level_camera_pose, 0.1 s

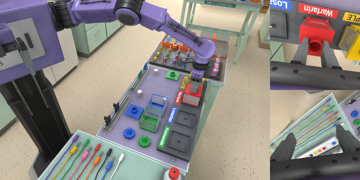R -315 294 368, 0 100 0, 76 0 65, 94. L 285 594 667, 3 100 1, 41 -2 91, 32. Base. Camera 704, 0 68 74, 100 0 0
R421574342500600500576500565094 L571649417503600501541498591032 B500500500

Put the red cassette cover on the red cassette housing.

L571649417501600500541500591000
